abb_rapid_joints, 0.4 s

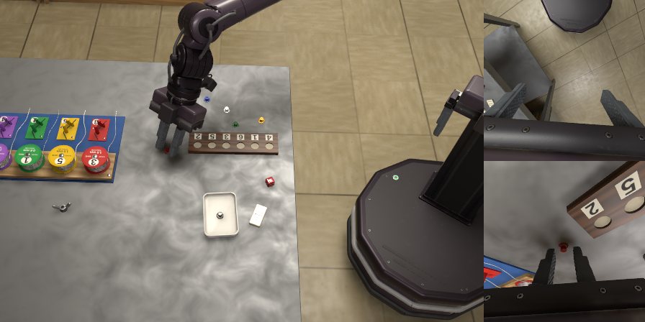R joints 28 61 -21 55 -55 -11 56, 566 -594 19, 50 1 -86, 0 100 0, 26. L joints 151 -6 -127 110 -28 44 -150, 370 -61 254, 0 0 -100, 0 100 0, 110. Torso joints 729. Camera 1025 -93 958, -47 -31 -83, -58 81 3
T_ROB_R: MoveAbsJ [28.1,61.0,-21.1,54.6,-54.7,-10.8,55.9], vmax, fine, tool0;
T_ROB_R: g_MoveTo 25.8;
T_ROB_L: MoveAbsJ [151.1,-5.6,-126.8,109.8,-28.1,44.2,-149.5], vmax, fine, tool0;
T_ROB_L: g_MoveTo 110.0;
Set_torso [729.4];

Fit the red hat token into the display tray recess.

T_ROB_R: MoveAbsJ [27.9,61.1,-21.2,55.0,-54.6,-11.3,56.0], vmax, fine, tool0;
T_ROB_R: g_MoveTo 2.0;
